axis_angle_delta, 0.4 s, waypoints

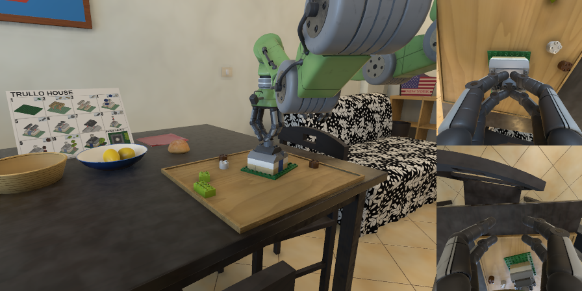R 474 -337 153, 0 0 -100, -100 2 0, 45, tips 18 -31 147, 18 30 147, -18 30 147, -18 -30 146. L 419 -15 127, 2 -3 -100, 97 25 1, 0, tips 19 8 147, 18 -8 147, -18 -7 145, -18 8 145. Base. Camera -137 540 303, 80 -54 -26, -56 -83 -1

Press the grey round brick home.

right position: 0.2 -0.1 -0.1; rotation: 0.21 0.98 -0.06 0.2; gripper: 4.5; thumb: 0.0 0.0 0.0; index: 0.0 0.0 0.0; middle: 0.0 0.0 0.0; ring: 0.0 0.0 0.0
left position: -0.1 0.1 -0.5; rotation: 0.77 0.64 0.00 2.1; gripper: 0.0; thumb: 0.0 0.0 0.0; index: 0.0 0.0 0.0; middle: 0.0 -0.3 0.3; ring: 0.0 0.2 0.3
base: 0.0 0.0 0.0
